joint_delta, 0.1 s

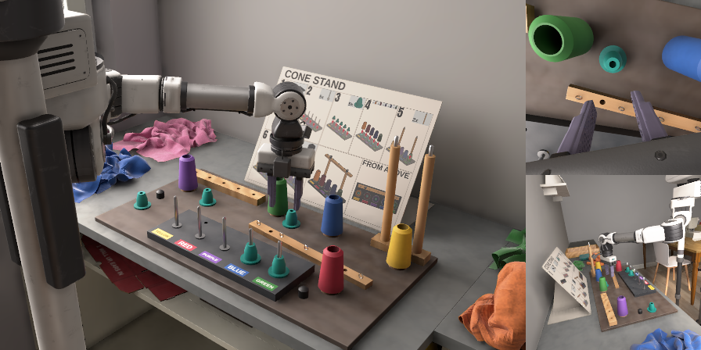R joints -51 83 95 99 98 86 109, 756 15 86, 0 0 -100, 40 -92 0, 42. Torso joints 688. Base. Camera -161 -653 687, 71 56 -43, 63 -78 1

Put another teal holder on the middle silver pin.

R529495498427503488493500 B500500500
